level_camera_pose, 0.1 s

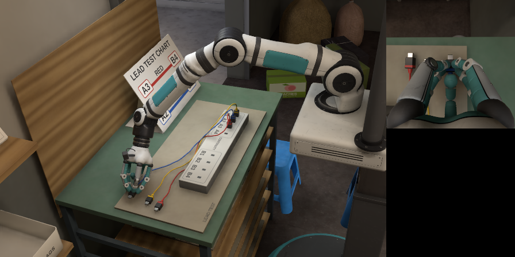R -293 1069 1155, -24 79 -56, -29 49 82, 18, tips 0 -14 146, 15 -4 147, 10 12 151, 13 -17 93, -16 -6 151. Base. Camera 1122, -4 58 81, 100 8 0
R427767539476579444471549582018t500500500i500500500m500500500r500500500l500500500 B500500500

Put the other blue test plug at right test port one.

R432759545481588456474538588003t500499500i500499499m492493496r500500501l508505496
